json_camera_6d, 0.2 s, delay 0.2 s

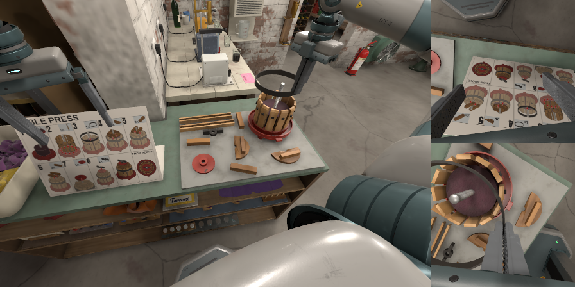R 294 -196 588, -1 65 76, 51 66 -56, 3. L -334 -34 389, 0 65 76, -90 33 -28, 128. Base. Camera 609, 0 -64 -76
{"right": {"position": [0.294, -0.196, 0.588], "rotation": [0.862, -0.380, 0.335, 0.506, 0.659, -0.556], "gripper": 0.003}, "left": {"position": [-0.334, -0.034, 0.389], "rotation": [0.438, 0.686, -0.581, -0.899, 0.334, -0.284], "gripper": 0.128}, "base": [0.000, 0.000, 0.000]}

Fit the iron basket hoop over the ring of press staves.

{"right": {"position": [0.316, -0.159, 0.650], "rotation": [0.907, -0.323, 0.269, 0.420, 0.701, -0.577], "gripper": 0.000}, "left": {"position": [-0.334, -0.034, 0.389], "rotation": [0.438, 0.686, -0.581, -0.899, 0.334, -0.284], "gripper": 0.128}, "base": [0.000, 0.000, 0.000]}
